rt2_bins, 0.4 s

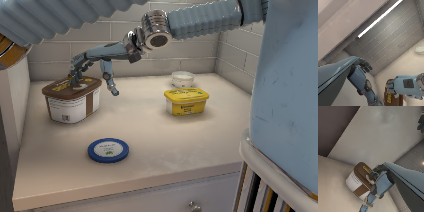R 549 255 1000, 11 0 -99, 63 77 7, 108, tips 16 24 126, 25 154 127, 6 155 127, -11 155 122, -28 153 105. L 519 302 1249, 0 0 -100, -100 0 0, 108, tips 16 -23 126, 25 -155 127, 7 -155 127, -11 -156 122, -28 -156 103. Camera -215 354 1284, 85 -33 -41, -33 -94 7

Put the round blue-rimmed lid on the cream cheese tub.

0 83 125 146 130 134 110 0 128 126 128 128 128 128 128 127 127 128 126 128 128 128 128 129 127 128 128 128 128 0 128 128 128 128 128 128 128 128 128 128 128 128 128 128 128
